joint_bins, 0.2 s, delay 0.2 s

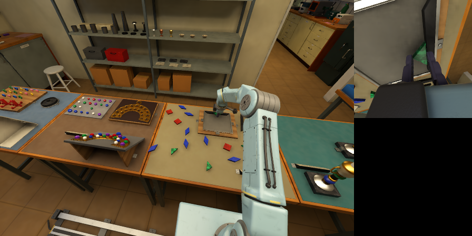R joints 4 60 16 68 -34 51 -87, 745 37 47, 19 -1 -98, 98 0 19, 26. Torso joints 533. Base. Camera 20 198 703, 70 12 -71, 17 -99 0

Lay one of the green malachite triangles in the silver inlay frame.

127 129 127 128 128 127 129 0 128 128 128 128
